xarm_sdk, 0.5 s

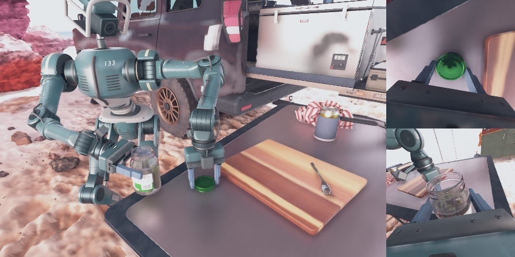R 542 296 97, 26 94 -21, 96 -27 -1, 80. L 506 461 15, 0 0 -100, -28 96 0, 68. Camera 1089 481 464, -91 -8 -41, -7 100 -4
right.set_servo_cartesian([542.3, 296.3, 97.4, -176.3, -77.9, 70.7])
right.set_gripper_position(619)
left.set_servo_cartesian([506.1, 461.1, 15.4, -179.9, 0.0, -163.9])
left.set_gripper_position(525)

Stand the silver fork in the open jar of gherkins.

right.set_servo_cartesian([542.3, 296.3, 98.7, -176.3, -78.1, 70.7])
right.set_gripper_position(543)
left.set_servo_cartesian([505.9, 461.3, 11.4, -179.6, 0.2, -164.2])
left.set_gripper_position(641)
